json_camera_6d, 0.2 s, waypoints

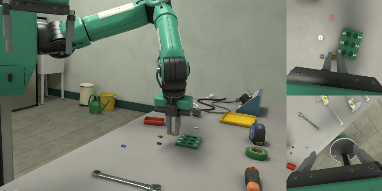R -220 -103 579, -6 98 20, -86 5 -51, 110. L 97 113 868, 4 90 44, 94 11 -31, 15. Camera 326, 6 -98 -20
{"right": {"position": [-0.220, -0.103, 0.579], "rotation": [0.504, 0.204, -0.839, -0.861, 0.050, -0.506], "gripper": 0.110}, "left": {"position": [0.097, 0.113, 0.868], "rotation": [0.330, -0.422, 0.845, 0.943, 0.112, -0.312], "gripper": 0.015}}

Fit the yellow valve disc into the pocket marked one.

{"right": {"position": [-0.220, -0.102, 0.579], "rotation": [0.504, 0.203, -0.839, -0.861, 0.051, -0.505], "gripper": 0.110}, "left": {"position": [0.139, 0.111, 0.894], "rotation": [0.366, -0.417, 0.832, 0.930, 0.120, -0.349], "gripper": 0.013}}
